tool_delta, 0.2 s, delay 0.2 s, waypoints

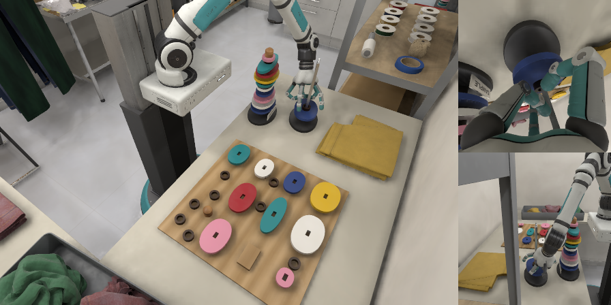R 325 772 943, 3 87 -49, 14 -49 -86, 104, tips 0 27 100, 26 -8 108, 50 66 147, -44 55 150, -26 -8 108. Base. Camera 842, 0 76 65, 100 0 0

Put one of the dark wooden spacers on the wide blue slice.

R500501498500500500524t500500500i499500501m506512496r489521494l501501500 B500500500
